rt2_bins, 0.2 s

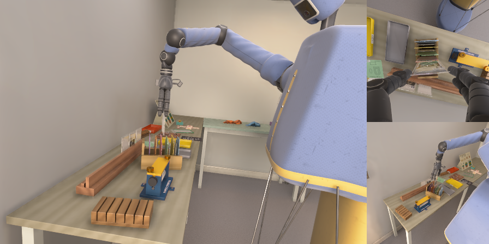R 677 -153 295, 1 1 -100, -35 94 0, 92, tips 0 -49 176, 15 57 178, -15 72 178. Camera 300 844 428, 25 -95 -17, -96 -27 9

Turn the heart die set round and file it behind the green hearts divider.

0 126 122 125 128 128 125 107 128 128 128 128 128 128 128 128 128
